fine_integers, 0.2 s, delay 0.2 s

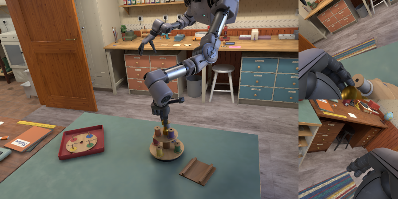R 350 -360 276, 0 0 -100, 100 0 0, 96, tips 15 -12 123, 26 105 124, 5 106 125, -16 106 122, -40 102 103. L 468 488 183, -1 1 -100, 16 99 1, 29, tips 15 -24 123, 22 -69 126, 5 -68 126, -12 -43 56, -28 -40 51. Base. Camera 692 1377 763, -16 -88 -45, -97 22 -9
35029,-36021,27598,-22212,-22214,-10,9600,1500,-1206,12306,2592,10543,12443,500,10634,12532,-1610,10619,12174,-3972,10203,10318,46753,48847,18321,-2495,-31249,-115,2896,1458,-2449,12339,2243,-6891,12567,500,-6798,12592,-1176,-4261,5558,-2774,-4011,5055,0,0,0

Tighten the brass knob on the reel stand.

35009,-36016,27565,-22215,-22216,-7,9600,1499,-1202,12307,2591,10539,12445,500,10631,12533,-1610,10615,12175,-3972,10200,10320,46700,48941,18214,9797,-29870,-93,3867,1457,-2043,12369,2275,-7328,12543,500,-7355,12563,-1170,-4011,6426,-2762,-3861,5624,0,2,-1
